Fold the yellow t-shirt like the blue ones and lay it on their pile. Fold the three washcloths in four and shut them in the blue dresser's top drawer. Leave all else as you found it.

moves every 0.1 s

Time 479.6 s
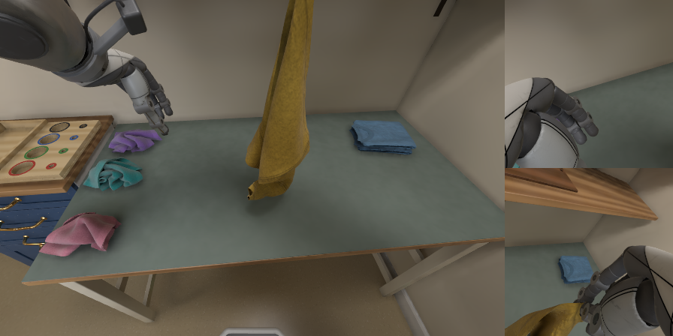C546 R519504341500600500577500563000t521561628i529566638m506547630r489551631e575463284 L458555334526596508528500404039t514477635i525421636m506421635r488421631e376484270 E500546

R504500498500518499500t501519488e480492493
R505500498500518500500t501519488e480493493
R505500498500519500500t501519488e481495496
R505499498500519500500t501519488e483499501
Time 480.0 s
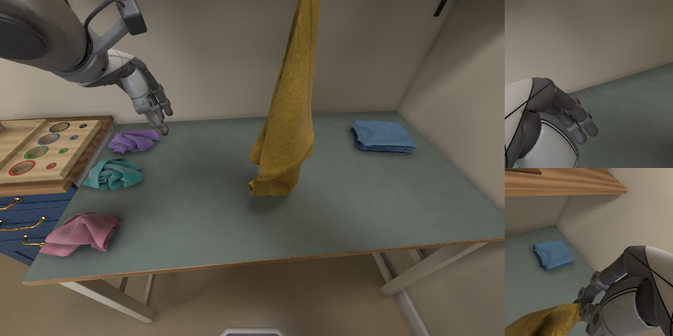C546 R521504341500600500592500540000t521561628i529566638m506547630r489551631e568459281 L458555334526596507528500404039t514477635i525421636m506421635r488421631e376484270 E500546

R505500498500518500500t501519488e486501505
R505501498500518500500t501519488e486501503
R505501498500519499500t501519488e481497498
R504500498500515499500t501519488e482496495
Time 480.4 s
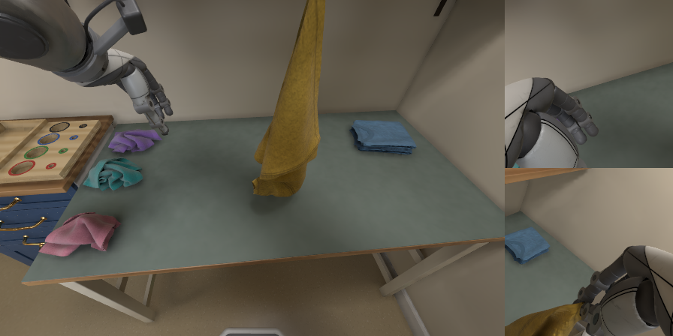C546 R522505341500600500599500513000t521561628i529566638m506547630r489551631e561459280 L458555334526596507528500404039t514477635i525421636m506421635r488421631e376484270 E500546

R502499497500508500500t501519488e490498497
R502499498t501519488
Rt501519488
Rt501519488
